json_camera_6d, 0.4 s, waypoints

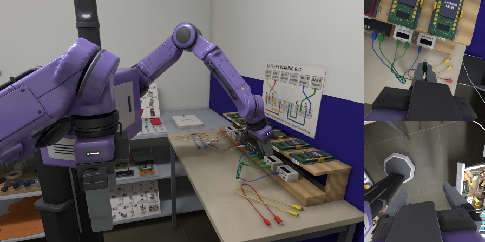R -127 132 390, 1 95 30, 21 29 -93, 94. L 324 116 888, 43 80 41, 32 29 -90, 12. Base. Camera 556, -1 -95 -30
{"right": {"position": [-0.127, 0.132, 0.390], "rotation": [0.978, -0.074, 0.194, 0.208, 0.292, -0.934], "gripper": 0.094}, "left": {"position": [0.324, 0.116, 0.888], "rotation": [0.844, -0.520, 0.131, 0.319, 0.291, -0.902], "gripper": 0.012}, "base": [0.000, 0.000, 0.000]}

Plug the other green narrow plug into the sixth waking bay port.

{"right": {"position": [-0.126, 0.132, 0.390], "rotation": [0.978, -0.073, 0.195, 0.208, 0.292, -0.934], "gripper": 0.094}, "left": {"position": [0.395, 0.132, 0.884], "rotation": [0.861, -0.505, 0.060, 0.235, 0.290, -0.928], "gripper": 0.000}, "base": [0.000, 0.000, 0.000]}
